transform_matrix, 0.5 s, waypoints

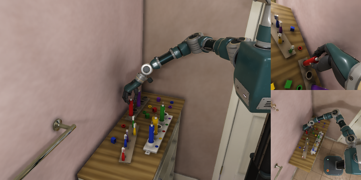R 544 -434 986, 0 0 -100, 94 34 0, 22, tips 15 28 125, 24 64 126, 7 65 126, -10 41 66, -21 39 60. Base. Camera 489 792 1703, 2 -89 -46, -100 -3 1
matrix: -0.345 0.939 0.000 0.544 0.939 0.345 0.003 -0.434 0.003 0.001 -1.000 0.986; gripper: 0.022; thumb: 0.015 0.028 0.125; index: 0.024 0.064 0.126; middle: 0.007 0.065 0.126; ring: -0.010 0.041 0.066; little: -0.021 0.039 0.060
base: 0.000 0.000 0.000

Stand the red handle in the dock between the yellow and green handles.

matrix: -0.337 0.942 -0.003 0.543 0.942 0.337 0.004 -0.433 0.005 -0.001 -1.000 1.000; gripper: 0.004; thumb: 0.017 0.044 0.120; index: 0.023 0.058 0.124; middle: 0.006 0.058 0.123; ring: -0.010 0.041 0.061; little: -0.020 0.040 0.055
